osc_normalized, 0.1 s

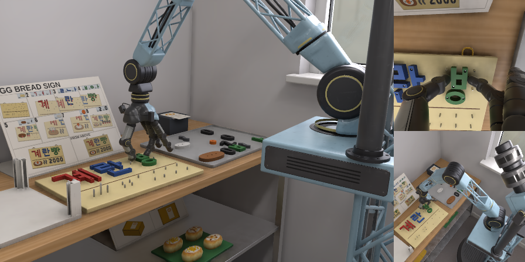R 697 84 40, 0 1 -100, -15 -99 -1, 37, tips 0 -32 176, 30 112 168, 0 28 178, -30 110 169. Camera -266 1140 490, 55 -80 -25, -82 -58 3

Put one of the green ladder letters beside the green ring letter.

[0.000, 0.000, 0.033, 0.000, 0.000, 0.000, 0.38, 0.000, 0.000, 0.000, 0.000, 0.000, 0.000, 0.000, 0.000, 0.000, 0.000, 0.000, 0.000]
